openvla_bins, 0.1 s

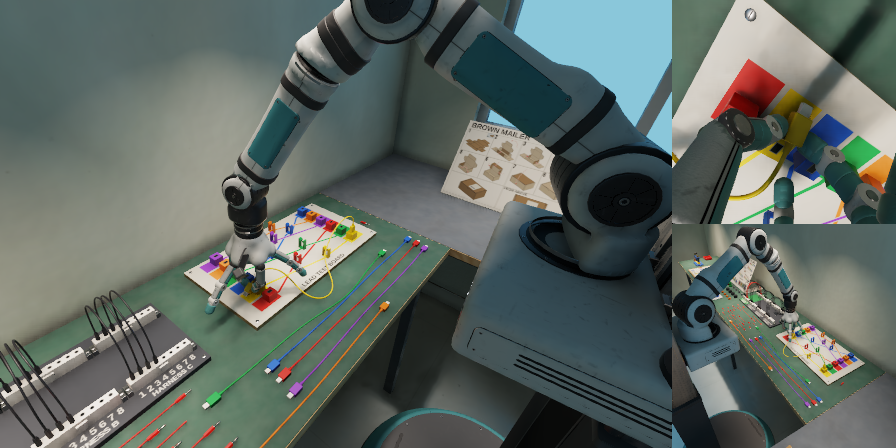R -192 142 796, -7 84 54, -58 -47 66, 40, tips 0 -8 146, 112 -36 129, 9 16 147, -34 46 147, -111 -36 129. Base. Camera 1367, 7 -84 -54

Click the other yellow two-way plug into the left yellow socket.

132 121 130 128 128 128 41 128 128 128 128 128 128 128 128 128 128 128 128 128 128 128 128 128 128
